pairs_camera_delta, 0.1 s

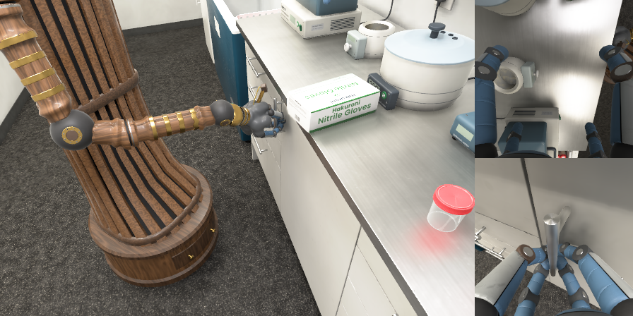R 152 -132 1189, 72 2 70, 17 96 -21, 4, tips 0 -12 180, 12 0 180, 0 12 181, -13 0 181. L 313 -515 970, 8 75 65, -55 58 -60, 195, tips 0 110 179, 110 0 179, 0 -110 179, -110 0 179. Camera 1422, -8 -75 -65

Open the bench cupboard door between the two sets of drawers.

R: position x=-3 y=+1 z=-1 grip=-4 thumb thumb_x=+0 thumb_y=+6 thumb_z=-3 index index_x=-8 index_y=+0 index_z=-4 middle middle_x=+0 middle_y=-8 middle_z=-4 ring ring_x=+9 ring_y=+0 ring_z=-5 | L: position x=+0 y=+0 z=+0 rotation rx=+0.0 ry=+0.1 rz=-0.1
